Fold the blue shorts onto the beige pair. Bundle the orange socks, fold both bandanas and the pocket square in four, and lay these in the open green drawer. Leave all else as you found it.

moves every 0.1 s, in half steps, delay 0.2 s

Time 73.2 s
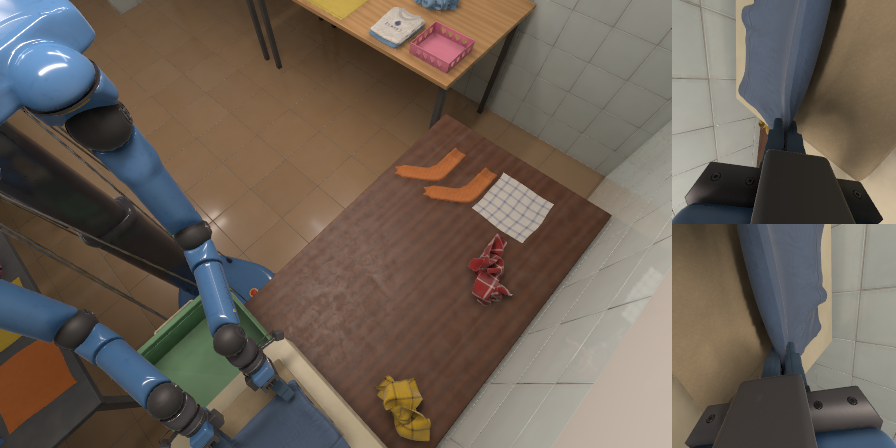C565 R412753210552567447547426452009e311714282 L445753243552567447453574548007e378714347

R470514530 L470514530
R477508522 L479506521
R489502511 L489502511
hold
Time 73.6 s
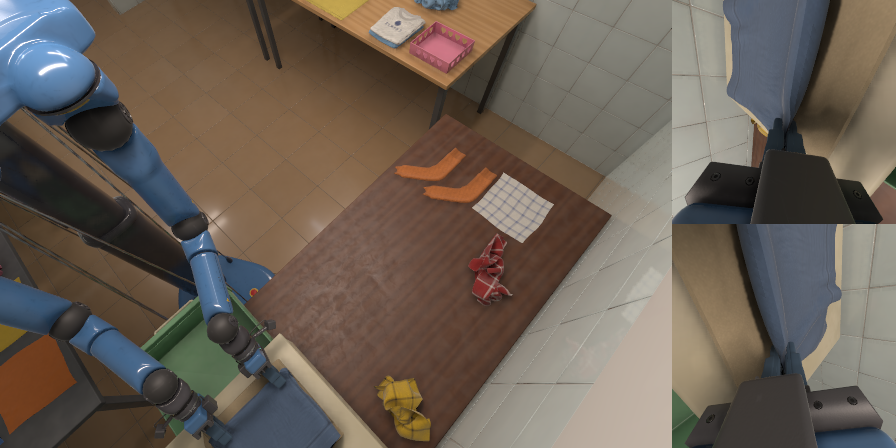C565 R405757217553567447547425452009e303716287 L439757250552567447453574548007e374716354

R500500500
hold
hold
hold
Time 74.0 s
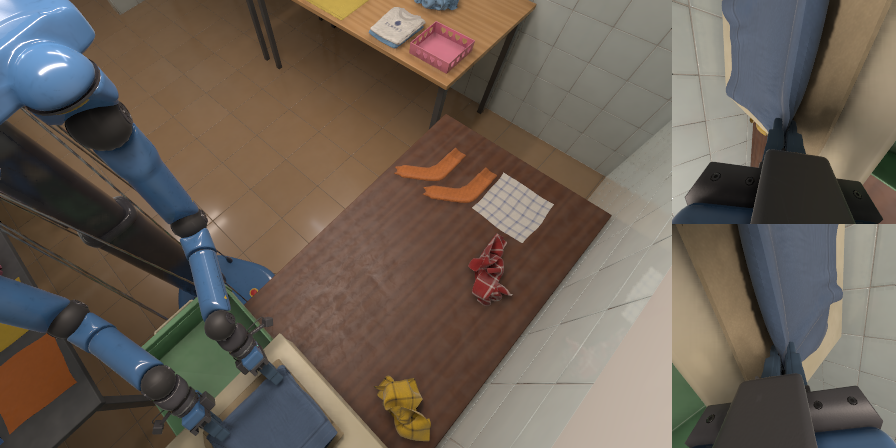C565 R404757218552567447547426452009e303716287 L438757251552567447453574548007e374716354

hold
R494500504 L496500504
R491500511 L491502511498500500500
R485500517 L485502517
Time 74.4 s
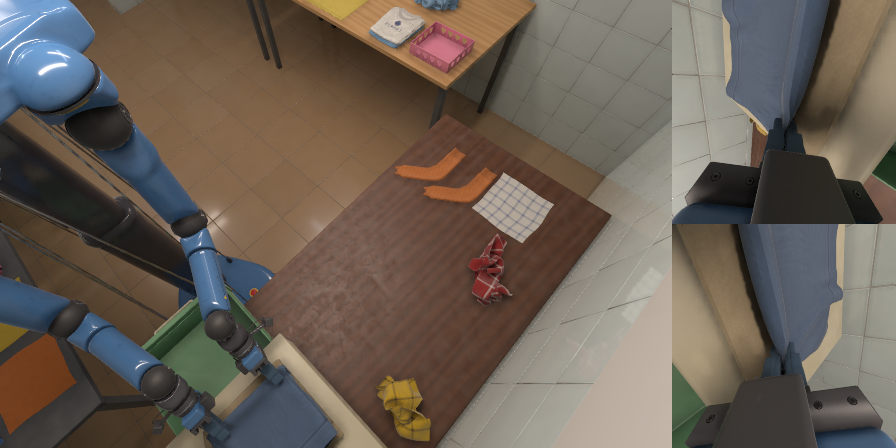C565 R404757218552567447547426452009e303716287 L438757251552567447453574548007e374716355

R479500519 L479500521
R477500522 L478500524
R479500521 L480502523
R483500517 L485502517
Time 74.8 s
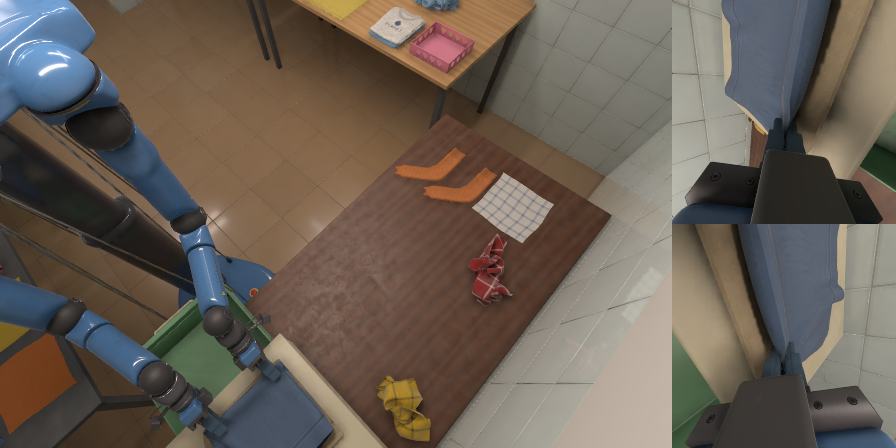C565 R401758221552567447547426452009e298717290 L434758254552567447453575547007e371717360

R489502511 L489502513
R494500504
hold
hold
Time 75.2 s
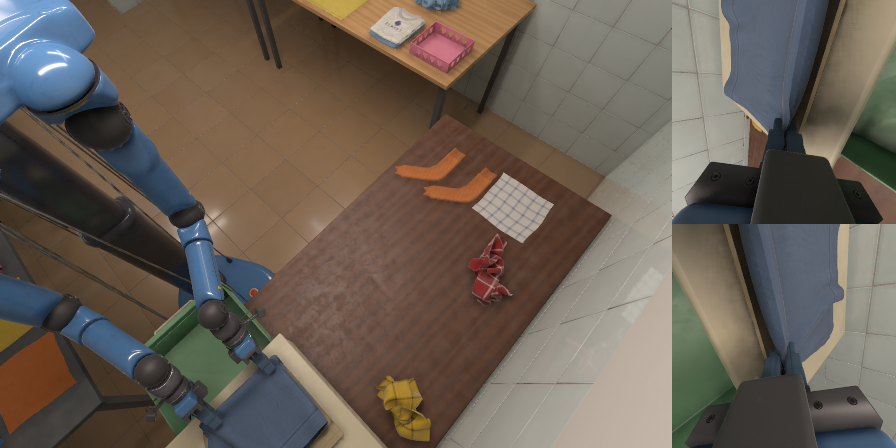C565 R398758224552567447547426452009e295717291 L431758258552566447453575547007e370717363

hold
R502496498500502502523 L502496500500498502525
R504494496 L504492496
R506492496 L506492496
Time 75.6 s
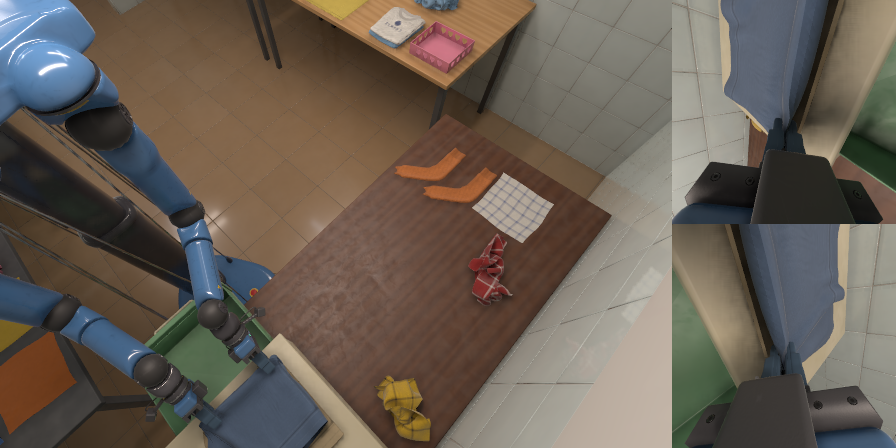C565 R398758224552567447547426452009e296717291 L431758257552567447453574547007e370717362

R506492496 L506492496
R504492496 L504492496
hold
hold
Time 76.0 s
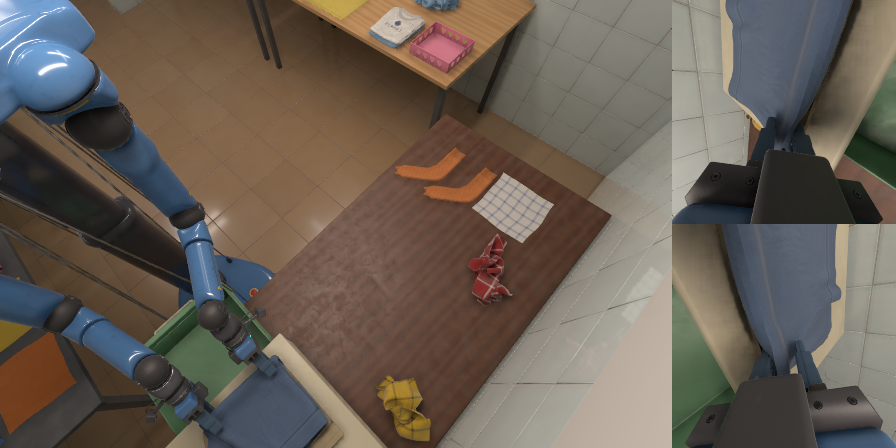C565 R399756223551567447547426452032e297717290 L432756256552567447452574547032e371717361

hold
hold
hold
L500500498
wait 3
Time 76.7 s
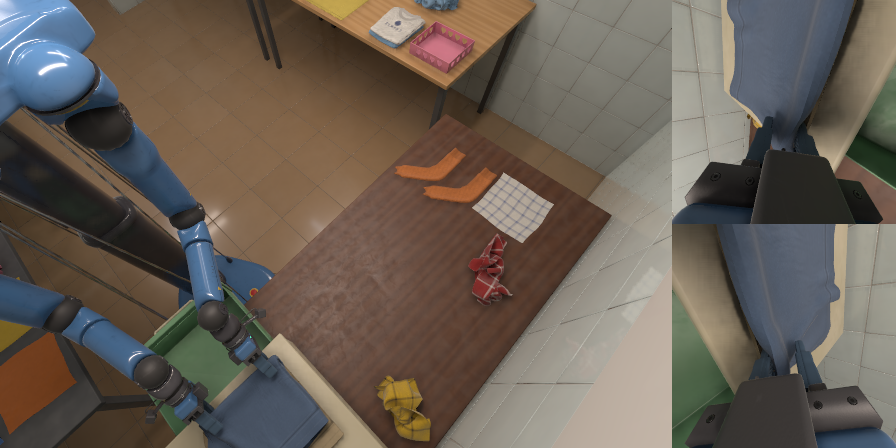C565 R399756223551567447547426452032e297717290 L432756256552567447452574547032e371717361

R491498511 L489498511
R480494523 L477494522
R468486534500498498500 L468484532502502500500
R461478539500500498500 L463478541502500500500
R462476533506510502500 L469476538502490506500
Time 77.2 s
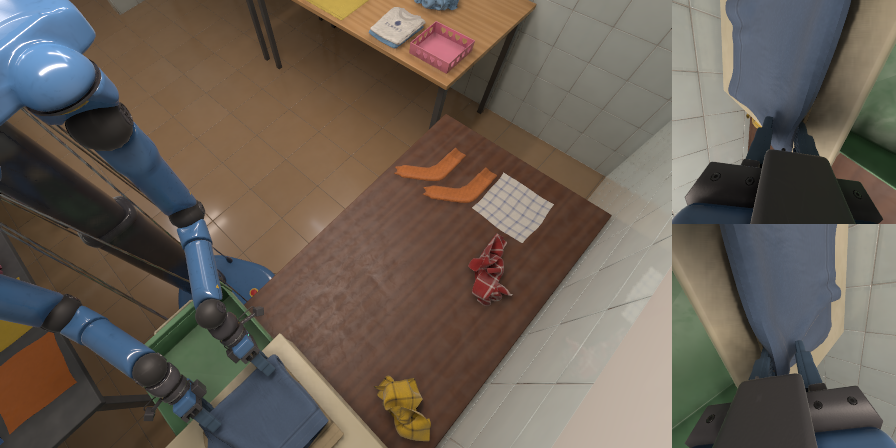C565 R396755226552567447547426452032e292718293 L429755259552567447452574547032e368718366

R469478520514520503500 L480478529503480514500
R477480512518524505500 L490478523503476518500
R480478507519526507500 L495476518505474518500
R480474505518528505500 L495474518505472520500
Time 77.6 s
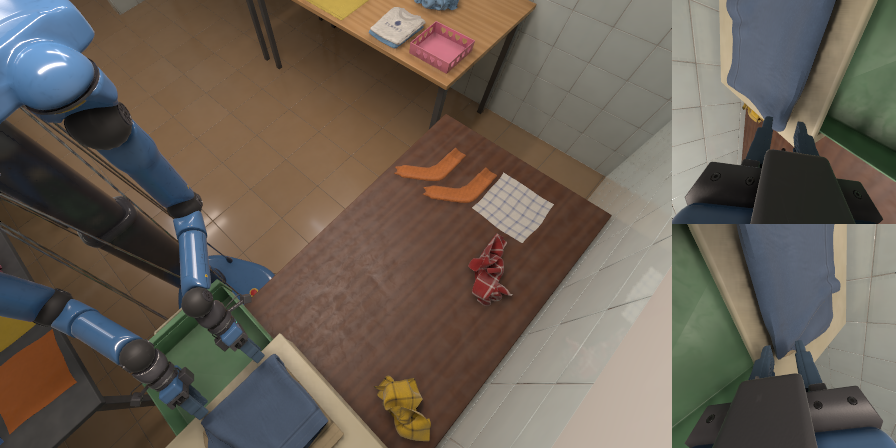C565 R388750233546571447542430443032e289718294 L423750267552572453443570544032e367718369

R480472503520528505540 L493472521505472520540
R480476503520526503540 L495474518503472520540
R486478501520526499540 L495480514499474520540
R488484499520528497540 L499486512497474520540
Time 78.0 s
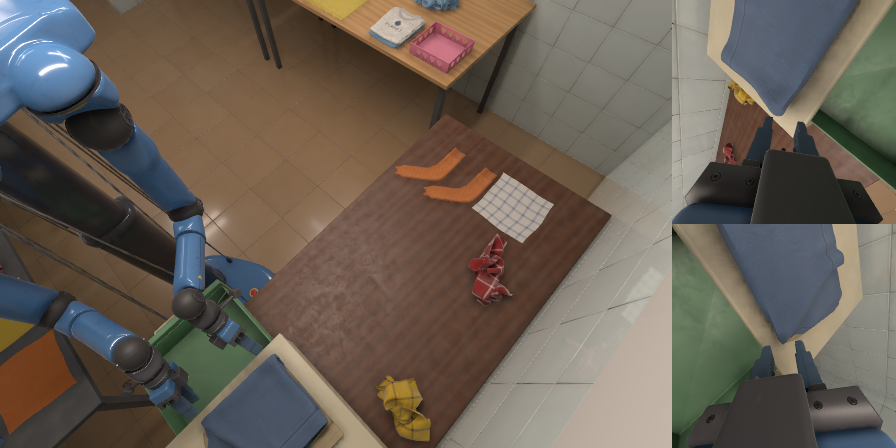C565 R384745234533580450531441426032e294718292 L422745271549580467426559533032e369717364

R490488497520526497540 L501490512495472518540
R492490497520526495532 L501488508495474518540
R492488497520526495500 L501488510495474520531
R488488499520526495500 L503488512493474521500
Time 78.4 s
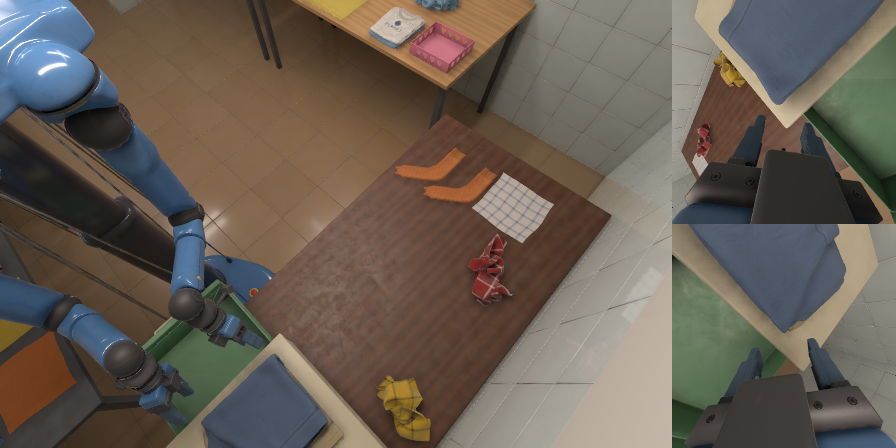C565 R381742234526586457513453413072e298717290 L422741274543586474413548514066e371717359

R488488497520526495500 L503486512493474519500
R488486497520526495500 L503488512495474518500
R488486497520526495500 L505488512495474520500
R488488495520528495500 L507486512495472520500
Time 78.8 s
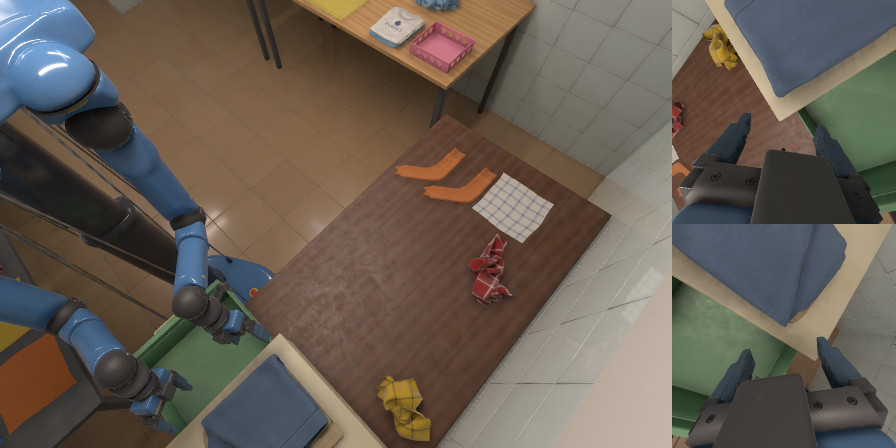C565 R379739233522591466493466406090e302717288 L422739276534591478406534495090e373717356

R488488495520528495500 L505486512495472520500
R488486495520526495500 L507486514493474519500
R488486495520526493500 L507486514493474519500
R486486495520526493500 L507486514495474520500
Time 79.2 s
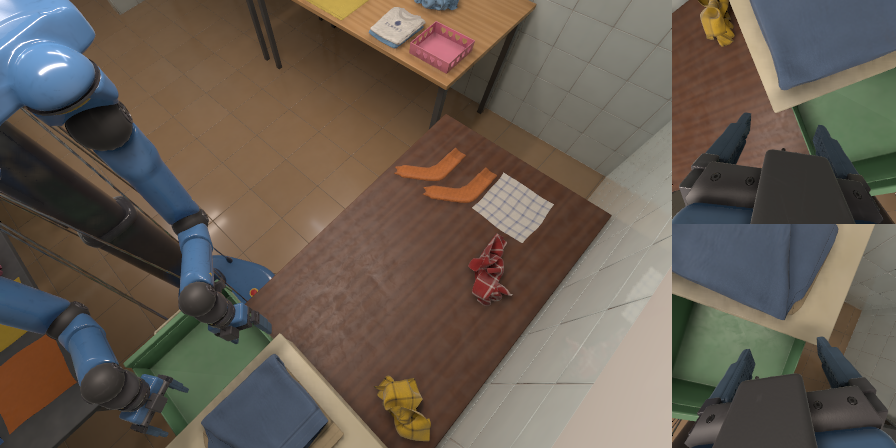C565 R376736232520595475472481406090e304716284 L423736279524595480405519474090e376716354

R486486495518524495500 L507486512495476520500
R490488495516520497500 L505488510495480514500
R494490496512516497500 L505492508497484510500
L502494504
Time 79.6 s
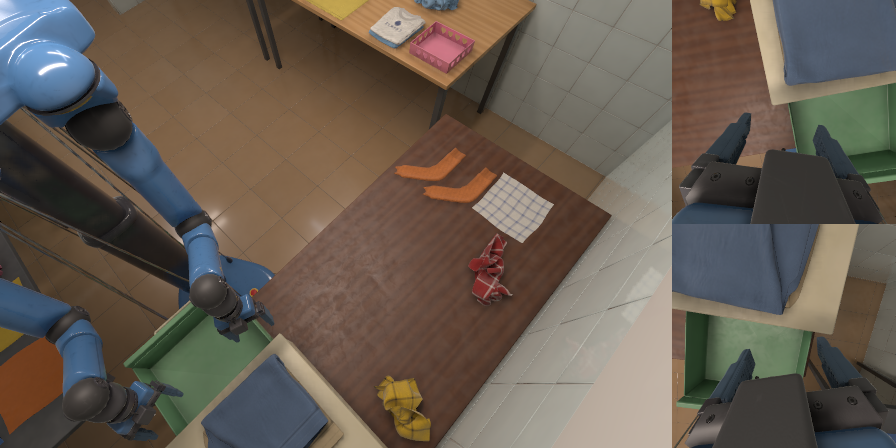C565 R373733231521597485454496411090e306715281 L425733282514597479410504456090e379715352

L500498502500498502500
hold
hold
hold
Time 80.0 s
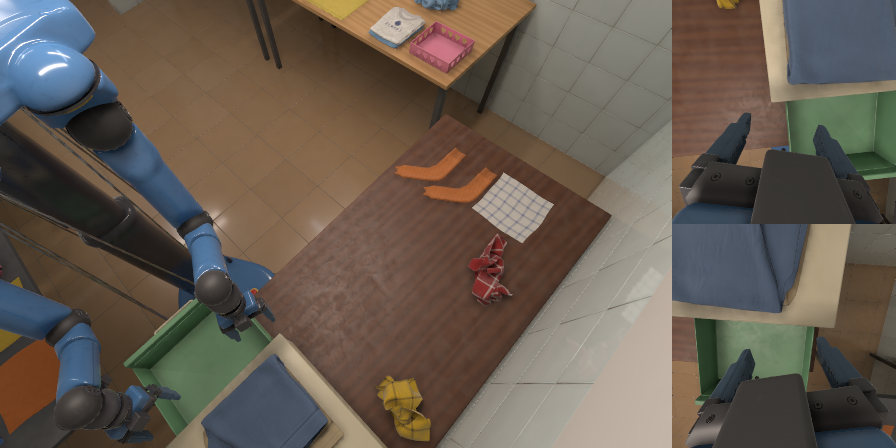C565 R373732230521597488450500414090e306715281 L426732282512597479413500451090e379715352

B500502500
B500505500
B500509500
B500512500
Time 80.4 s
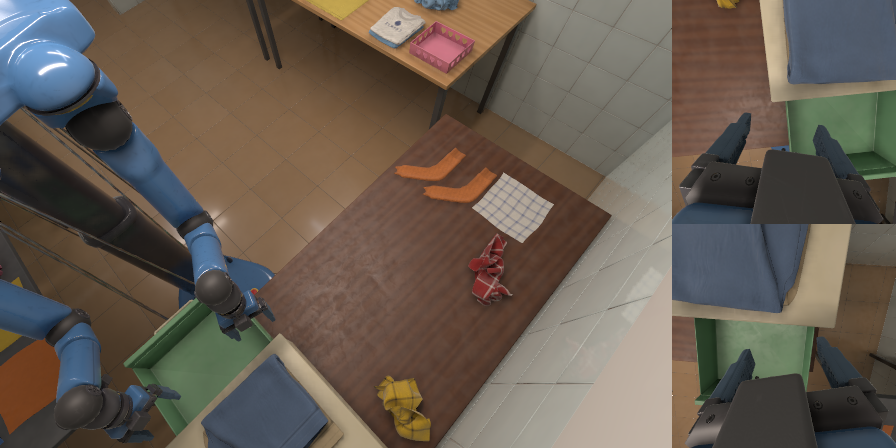C565 R373732231521597488450500414090e307715282 L426732283512597479413500451090e380715352

B501516500
B501520500
B500523501
B500526501
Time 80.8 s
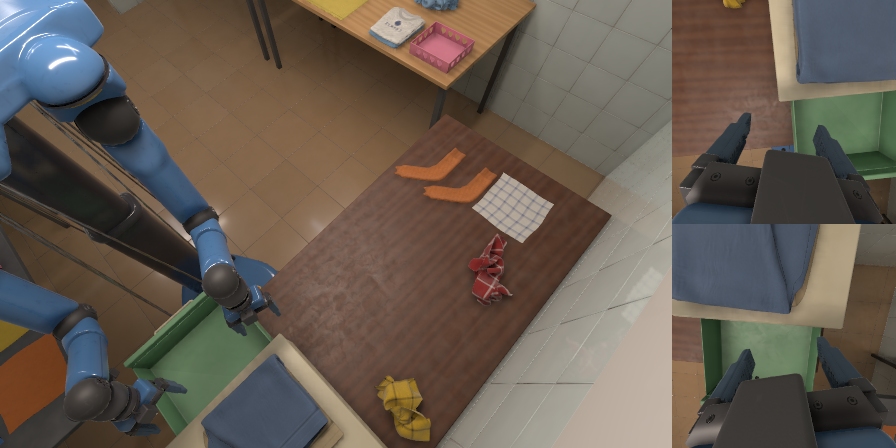C565 R378732236521597488450500414090e312715286 L431732287512597479413500451090e385715357

B501529500
L500498502 B501532500
B501535501
B501539501
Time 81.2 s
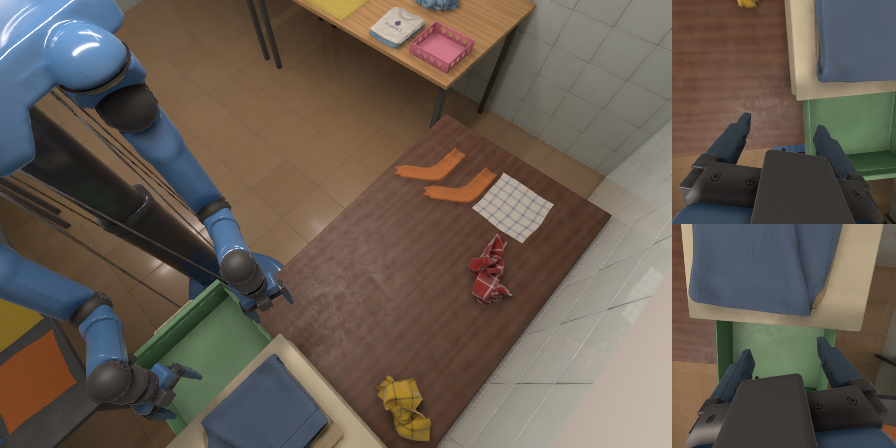C565 R388732244521597488450500413090e321715295 L440732296512597479413500451090e394715365

B501542500
B501544500
B501547501
B501549501
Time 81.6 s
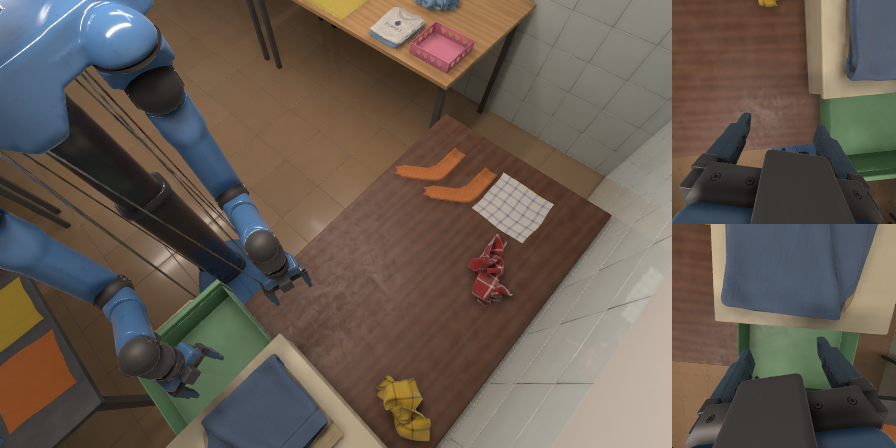C565 R401732257521597488450500413090e334715307 L454732309512597479413500451090e407715378

B501551500
B501553500
B501556501
B501558501
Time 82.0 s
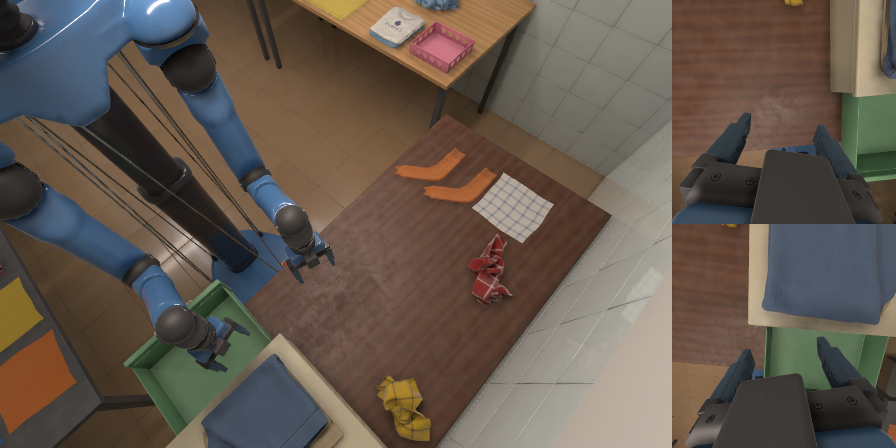C565 R418732272521597488450500413090e351715322 L470732324512597479413500451090e424715393

B501559501
B501560501
B502562501
B502563501
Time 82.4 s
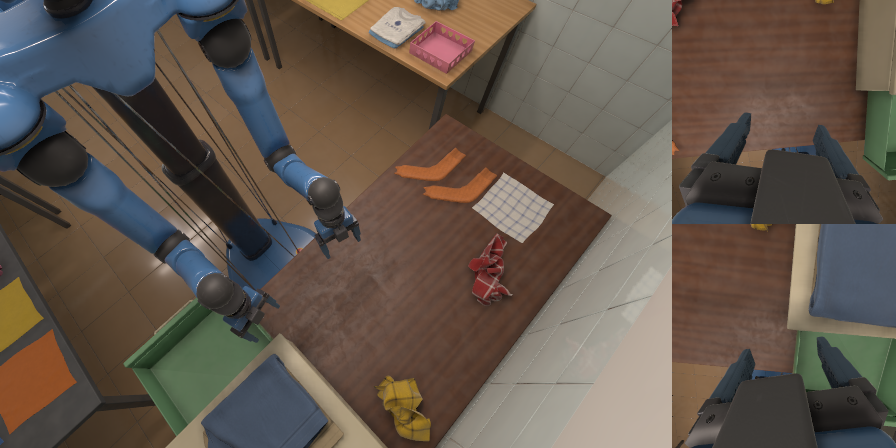C565 R437732290521597488451500413090e370715340 L489732343512597479413500450090e442715411

B501563501
R500500500 B501564501
B502565500
B502566500
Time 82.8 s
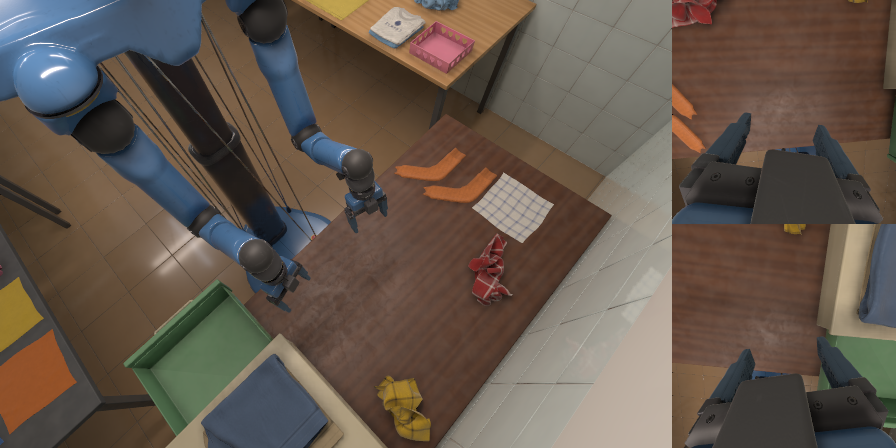C565 R458732310521597488451500413090e390715360 L510732362512597479413500450090e463715431

B501566501
B501565501
B501564501
B502564501
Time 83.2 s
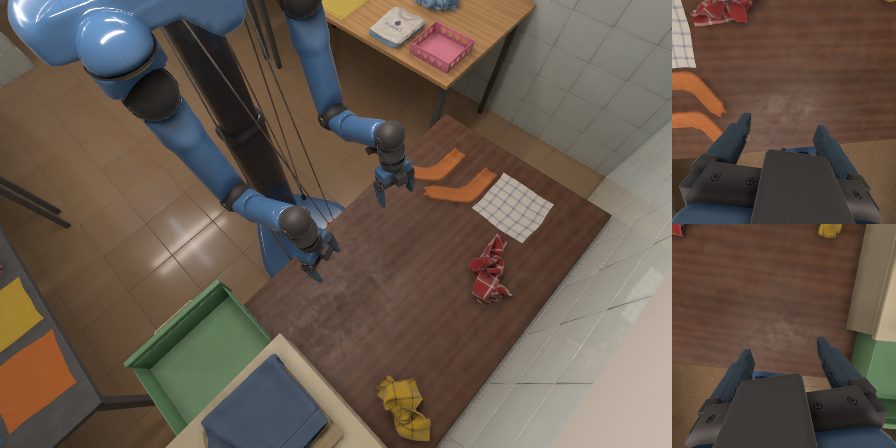C565 R479732330521597488451500413090e412715380 L531732383512597479414500450090e484715451

B502564501
B501563501
B501562501
B501561501
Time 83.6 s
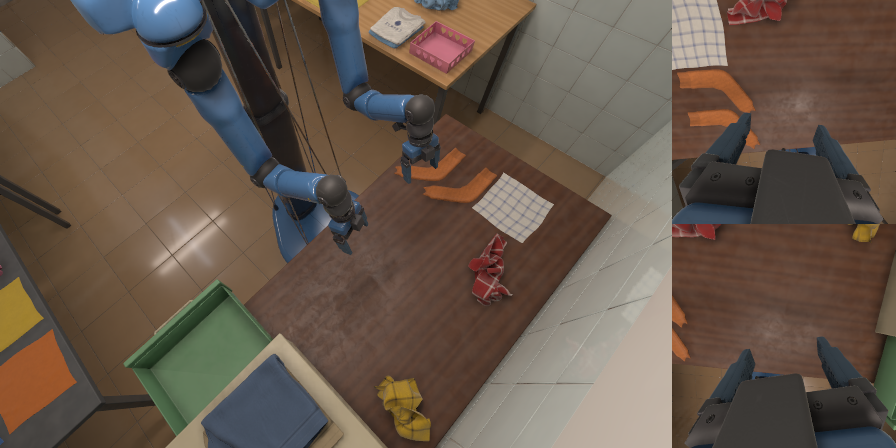C565 R499732349521597488451500413090e432715399 L551732402512597479414500450090e504715471

B501559500
B501557500
B502555501
B502554501
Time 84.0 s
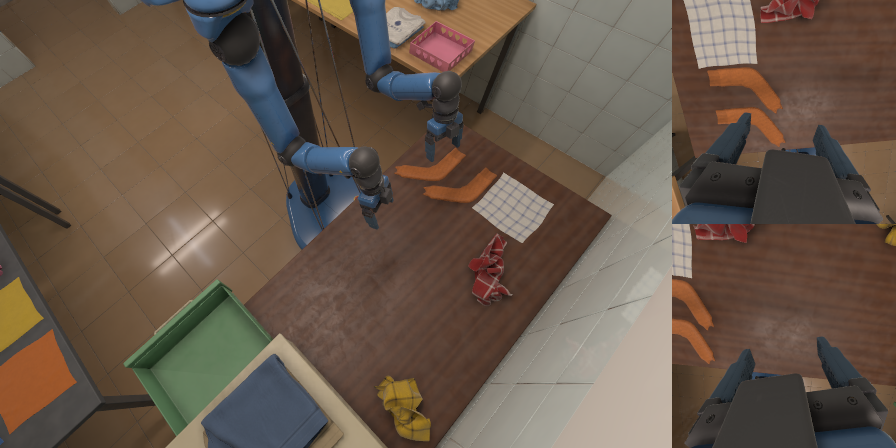C565 R519732368521597488451500413090e451715417 L571732421512597479414500449090e523715489

B501552501
B501549500
B501547501
B501545501
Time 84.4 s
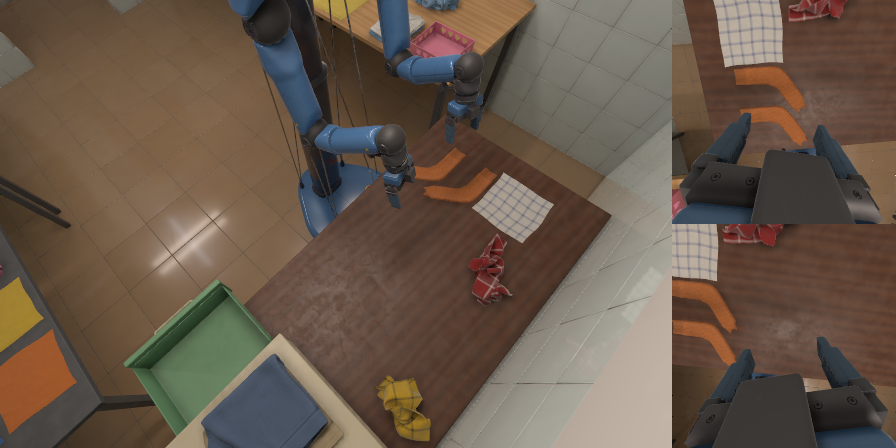C565 R536732384521597488451500413090e468715433 L587732437512597479414500449090e539715505

B501542501
B501538500
B501535500
B500533500
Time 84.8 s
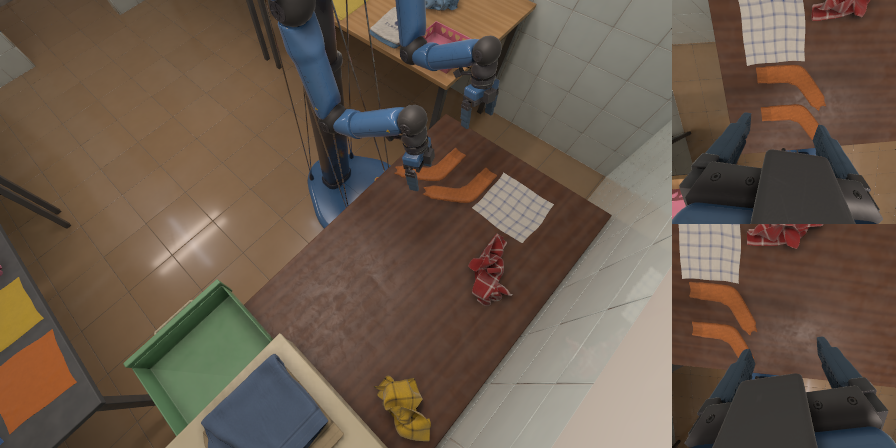C565 R549732397521597488452500412090e481715446 L601732450512597479414500449090e553715518

B500530501
B501526500
B501522500
B500520500
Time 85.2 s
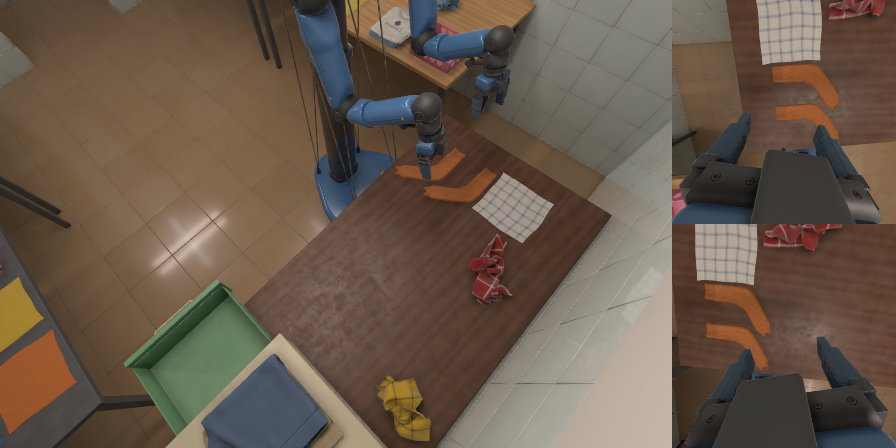C565 R559732407521597488452500412090e491715455 L610732460512597479414500449090e562715527

B500516501
B501512500
B500509500
B500506500
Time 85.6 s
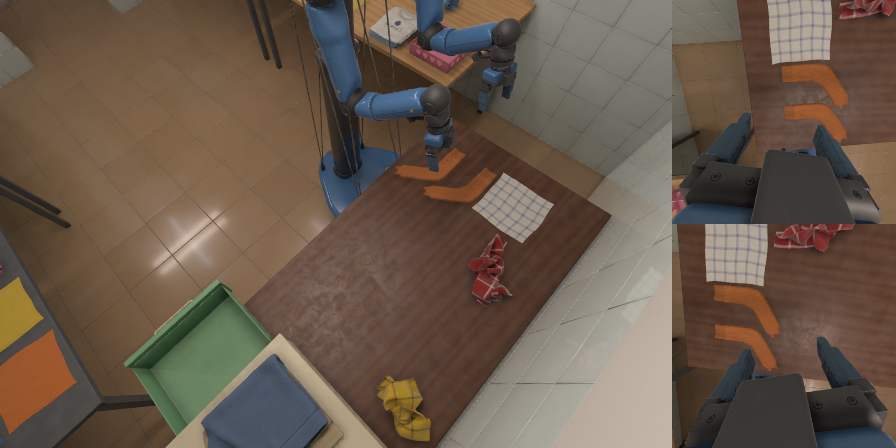C565 R564732412521597488452500412090e496715460 L616732465512597479414500449090e568715533

hold
hold
hold
hold
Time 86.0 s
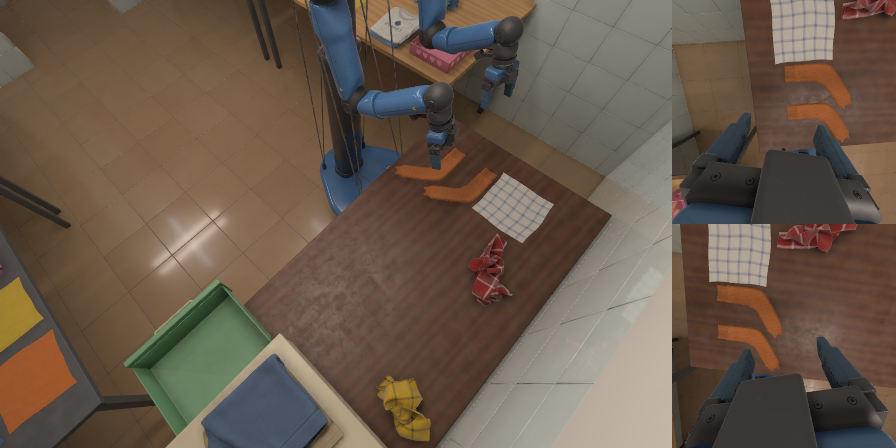C565 R565732413521597488452500412090e497715461 L617732466512597479414500449090e569715534

hold
hold
hold
R500504500 L500504500
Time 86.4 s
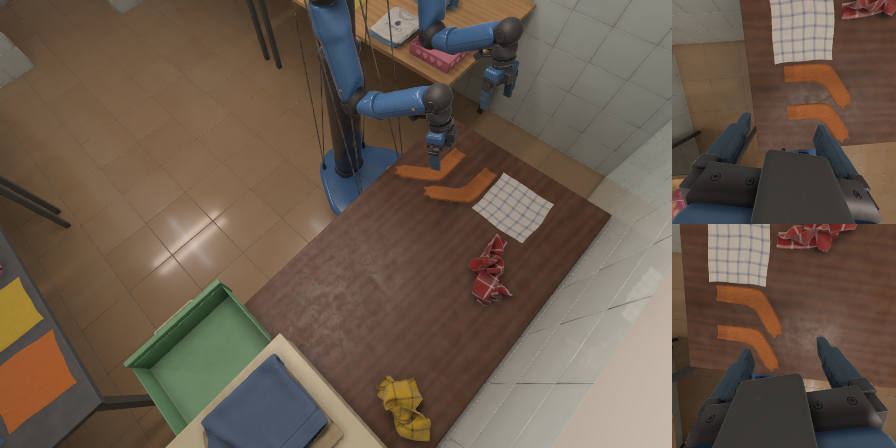C565 R565732412521597488452500412090e497715461 L616732465512597480414500449090e569715534

R500514500e500516500 L500514500e500516500
R498528500e500532500 L498528500e500532500
R500542500e500542500 L498542500e500542500
R500552500e496544502 L500552500e498544504
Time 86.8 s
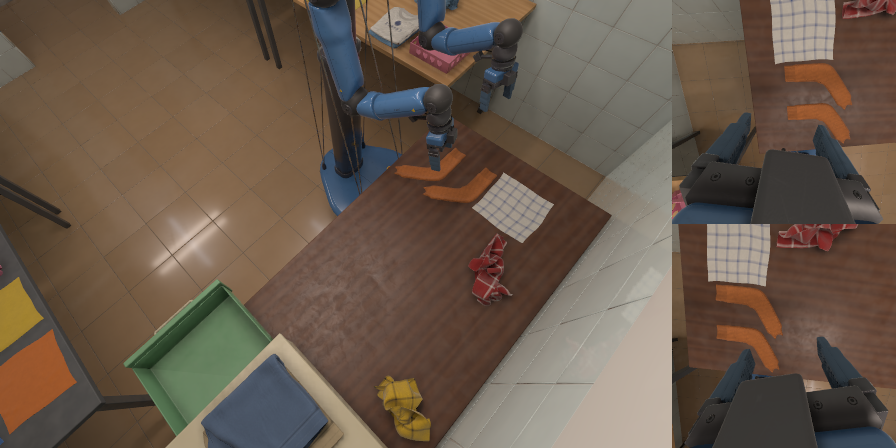C565 R565736413521597488452500412090e497719461 L616736466512597480414500449090e569718534

R500550500e496544502 L502550500e498544502
R500544500e498542500 L500544500e500542502
R500540500e500540500 L500540500e500540500
R500538500e500540500 L498538500e500540500
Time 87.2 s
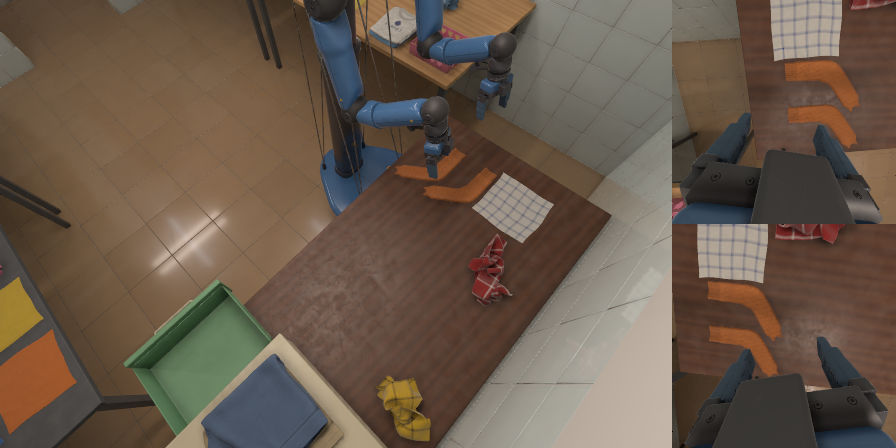C565 R565747412521597488452500412090e496728462 L617746466512597480414500449090e568728534

R500538500e500540500 L500538500e500540500
R500540500e500540500 L500540500e500540500
R500540500e500540500 L500540502e500540500
R500538500e500540500 L500538502e500540500
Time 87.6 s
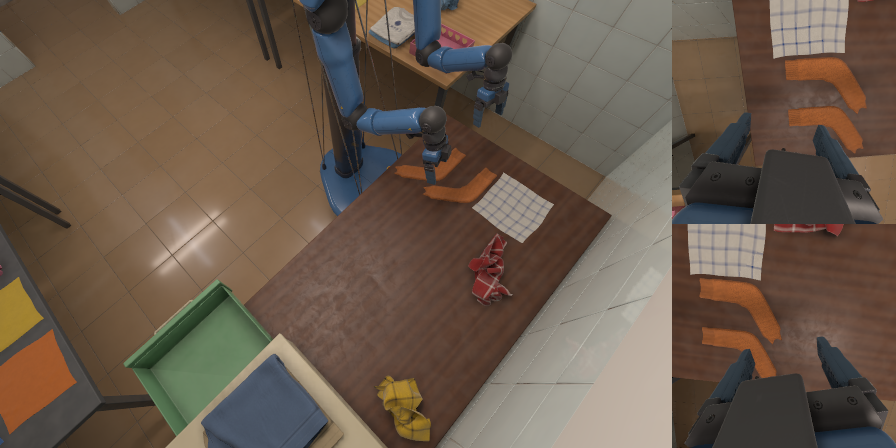C565 R565756412521597488452500412090e496737462 L616755466512597480414500449090e568737534

R500530502e504540498 L500530500e502540496
R500516502e506530496 L500518500e504530494
hold
hold
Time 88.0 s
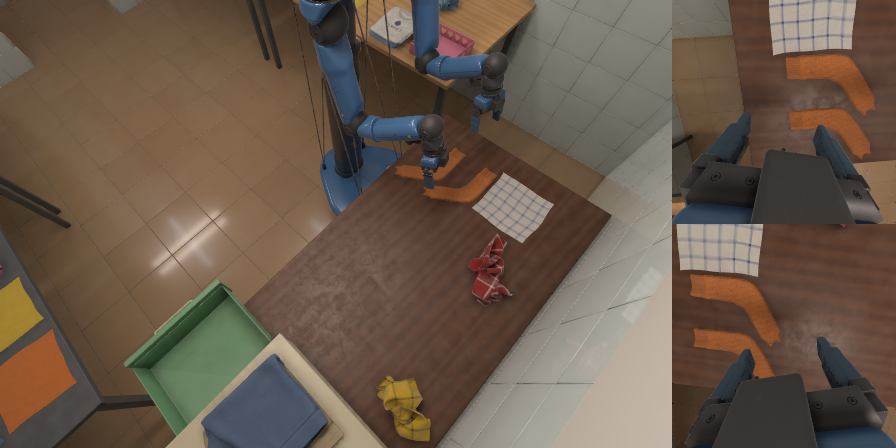C565 R565762413521597488452500412090e497745461 L616762466512597480414500449090e569745534

R498500500
R498502500
hold
R500504502500500500460 L502504496500502500460
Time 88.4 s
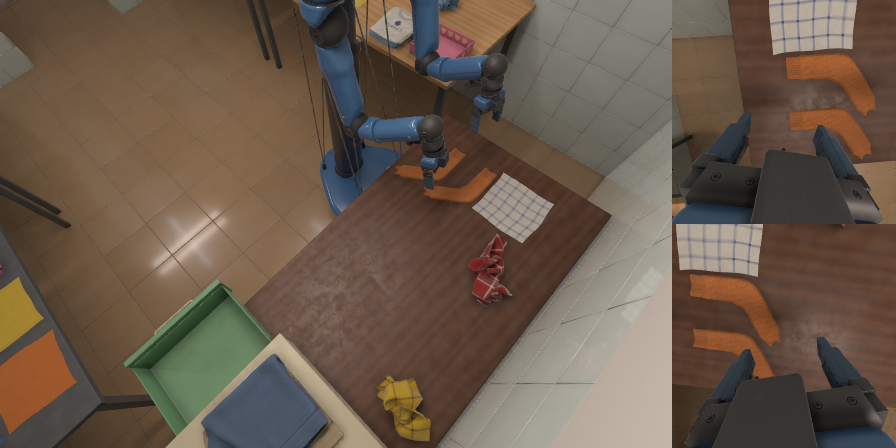C565 R565762412521597488452500412090e497745461 L617762466512597480414500449090e569745534

R502512504500498502460 L503512490502510500460
R507522508502496504460 L507522481504518500460
R509532509502494504460 L512532471506524500500
R509538511502492506473 L514538465508528497466
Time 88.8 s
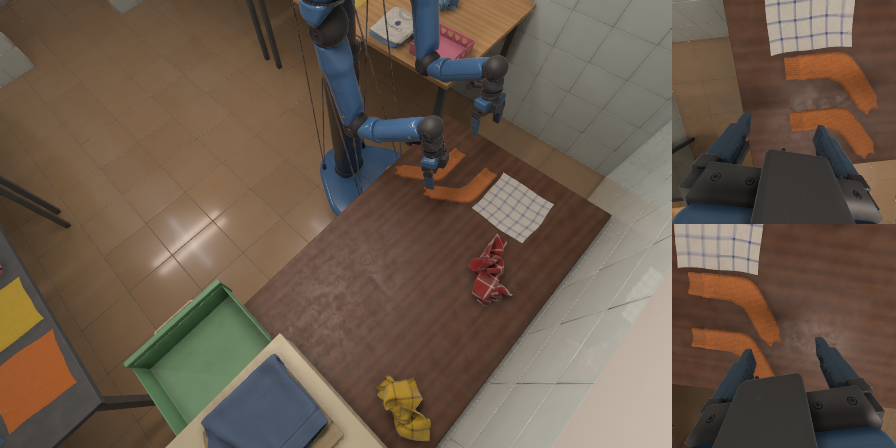C565 R565765413520597489453500412071e497745462 L617765464511597480411501455077e569745532

R509540511502492506500 L514538465508530497500
R511536511502492504500 L512536467508532499500
R509536513502492506500 L512536469508532499500
R509534511502494506500 L512534471508530497500
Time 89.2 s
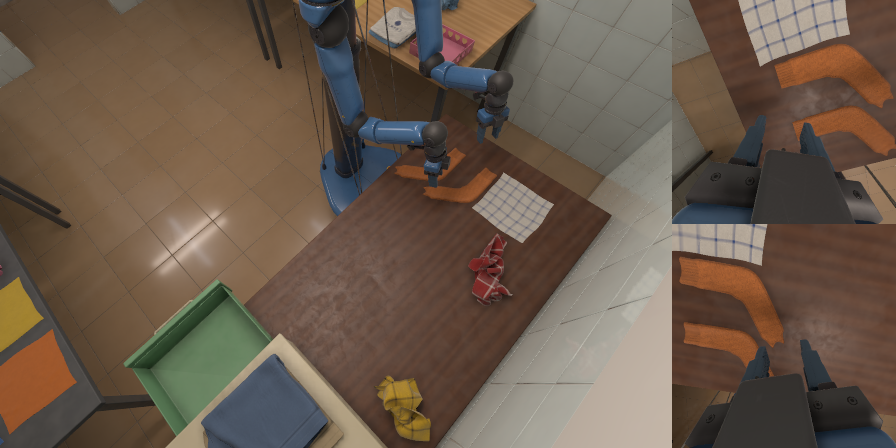C565 R568773416517598492459499409044e497745463 L620773456508598484403504477043e573743527

R507532510502494506500 L512532473508530497500
R507530510502492506500 L512530475508530497500
R507530510502492504500 L510528475506530500500
R507528510502492504500 L508528477506530500500
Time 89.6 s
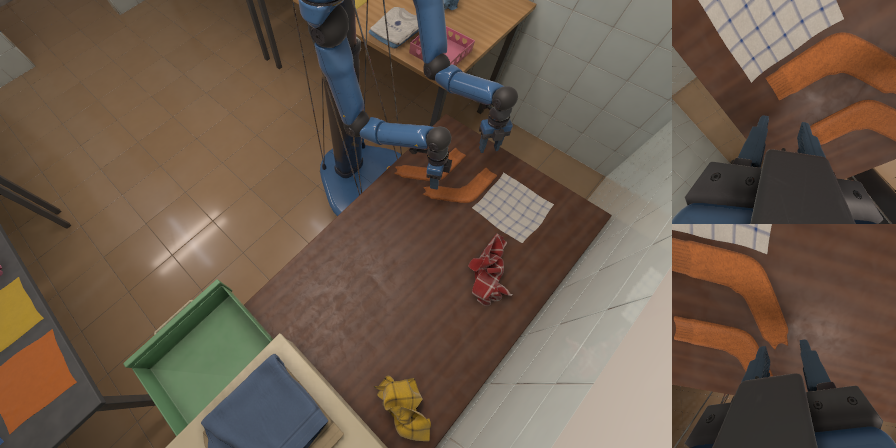C565 R569781418512599495464499407044e498745463 L623781450506599489400506500043e576740521

R505526510502492506500 L509526481508532497500
R505522508502494506500 L509522481508532497500
R504522506502494506500 L505522484508530499500
R504520506502492506500 L505522486508530499500
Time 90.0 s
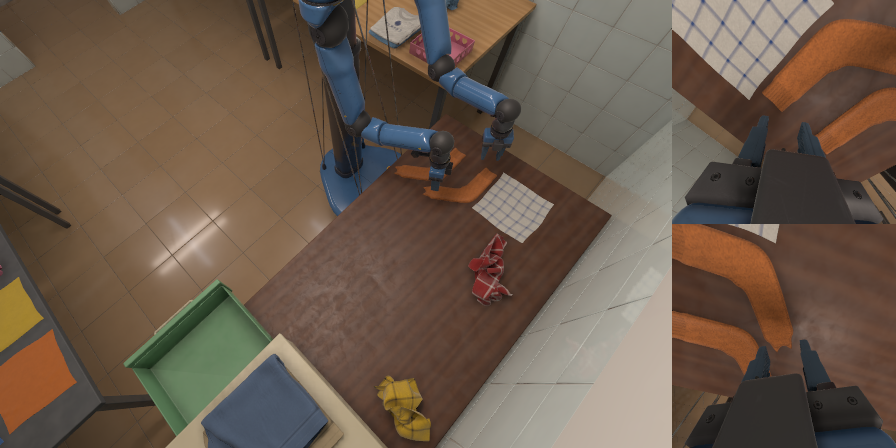C565 R571787420509600497469500405044e499745463 L625786445505600494403506524043e579737515

R504520506502492506500 L505520488506530500500
R504524506502494504500 L505522488504530500500
R505528508500496504500 L505526486504530502500
R505528508500496504500 L505528484502532504500
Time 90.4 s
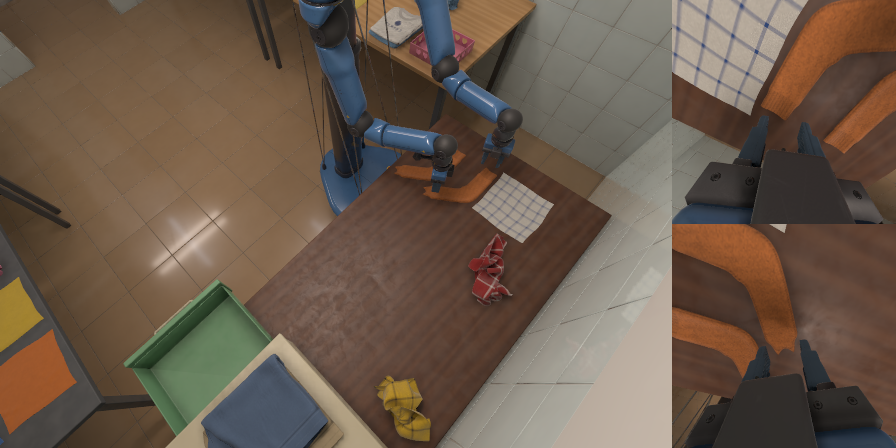C565 R572792421505600499474500403044e501744462 L626791442504600498412504546043e581734511

R505526508500494504500 L505526486502532504500
R504526506500494504500 L503526490502528502500
R502530504502496504500 L502530494500524502500
R500534502 L500534500500516502500
